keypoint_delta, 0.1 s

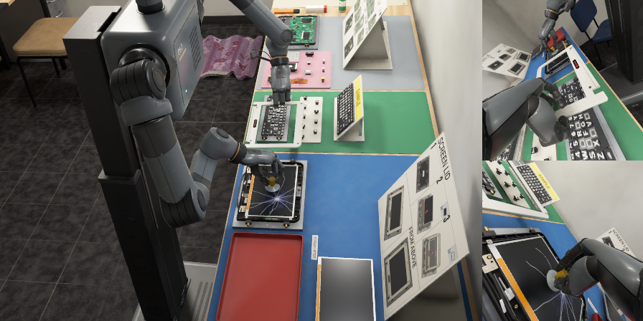R -4 1141 1287, 28 95 -15, 94 -24 23, 12, tips 17 31 123, 25 58 124, 6 61 125, -13 42 57. L 37 1133 1675, 0 100 0, -7 0 100, 6, tips 17 -30 107, 25 -60 109, 6 -44 68, -13 -41 60. Base. Camera 1999, -5 63 77, 100 8 0

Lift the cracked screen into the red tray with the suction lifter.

R501507500509499504486505498t505535483i499483493m500481491r500500500 L500500500500499494499499506t502496499i500505497m500500500r500500500 B500500500
